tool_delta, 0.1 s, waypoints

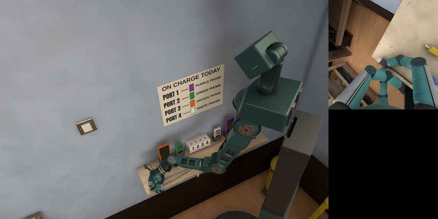R -233 1274 763, -39 91 -16, 83 42 36, 26, tips 0 30 106, 16 9 138, -14 8 138. Base. Camera 1285, -8 65 76, 99 12 0

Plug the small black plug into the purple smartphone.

R502502503501500499485t500500500i488493492m511493492
